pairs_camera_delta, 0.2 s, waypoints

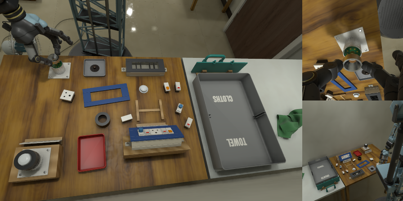R -411 -185 713, 15 51 85, 27 -85 46, 39, tips 0 -33 176, 30 94 177, 0 29 178, -30 94 176. Camera 719, 16 -43 -89

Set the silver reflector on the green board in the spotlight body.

position x=-2 y=+4 z=+6 rotation rx=-0.1 ry=-0.2 rz=+0.5 grip=-14 thumb thumb_x=+0 thumb_y=+4 thumb_z=-1 index index_x=+0 index_y=+3 index_z=-1 middle middle_x=+0 middle_y=-7 middle_z=-2 ring ring_x=+0 ring_y=+3 ring_z=+0
